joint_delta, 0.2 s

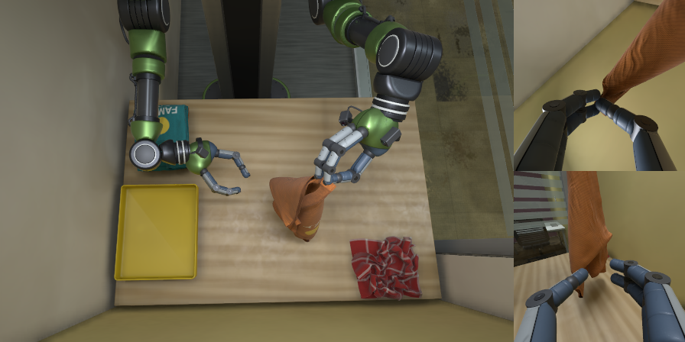R joints 2 0 80 76 -98 -8, 503 -10 281, 52 83 -21, 85 -52 8, 31, tips 0 -25 145, 12 23 147, -12 23 146. L joints 11 -4 135 22 -78 -76, 552 152 549, 67 -73 -13, 46 55 -70, 0, tips 0 4 141, 12 -7 145, -12 -5 144. Torso joints 841. Base. Camera 662 23 1093, -22 2 -97, 2 100 1

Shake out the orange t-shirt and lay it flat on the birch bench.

R500500500500500500499t500500500i500500500m500501500 L512500493527522443500t500488494i500514493m500510495 B500500500
